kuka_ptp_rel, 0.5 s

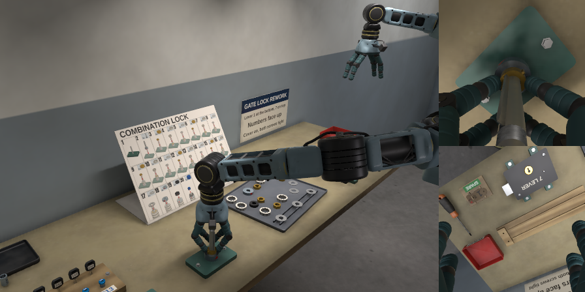R joints 145 33 -125 82 133 -98 -26, 471 -198 379, 0 0 -100, 44 90 0, 112, tips 19 -66 131, 19 66 131, -19 66 131, -19 -66 131. L joints 102 75 -125 60 -75 73 29, 434 611 42, -2 -1 -100, 68 74 -2, 19, tips 19 19 131, 19 -17 131, -19 -7 127, -19 6 127. Torso joints 658. Base. Camera -143 1153 660, 66 -64 -39, -69 -72 2

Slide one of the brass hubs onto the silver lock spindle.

L: PTP_REL {A1 1.99, A2 0.69, A3 0.50, A4 0.65, A5 -1.26, A6 2.09, A7 0.33}
L: GRIP(33.2)
L: SET_thumb({thumb_x 0.0, thumb_y 17.6, thumb_z 3.2})
L: SET_index({index_x 0.0, index_y -22.4, index_z 5.9})
L: SET_middle({middle_x 0.0, middle_y -14.6, middle_z 3.5})
L: SET_ring({ring_x 0.0, ring_y 16.0, ring_z 3.9})
